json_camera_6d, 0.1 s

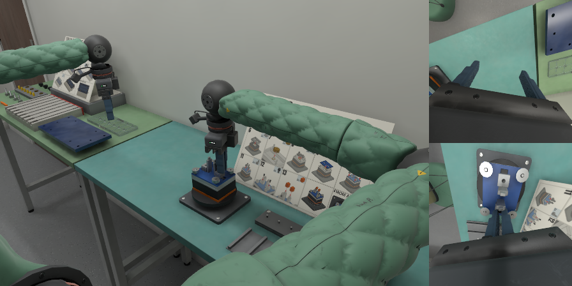R 21 69 964, 5 89 46, 38 -45 81, 7. L -356 -108 1169, 5 89 46, -29 -43 86, 88. Camera 1487, -5 -89 -46
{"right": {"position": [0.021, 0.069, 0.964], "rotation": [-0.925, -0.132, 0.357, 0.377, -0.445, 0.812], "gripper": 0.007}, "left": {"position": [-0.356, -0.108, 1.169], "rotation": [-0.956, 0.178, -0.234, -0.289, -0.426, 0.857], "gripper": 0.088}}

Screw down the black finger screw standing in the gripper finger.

{"right": {"position": [0.019, 0.069, 0.962], "rotation": [-0.653, -0.318, 0.688, 0.756, -0.337, 0.562], "gripper": 0.000}, "left": {"position": [-0.356, -0.108, 1.169], "rotation": [-0.956, 0.178, -0.234, -0.289, -0.426, 0.857], "gripper": 0.088}}
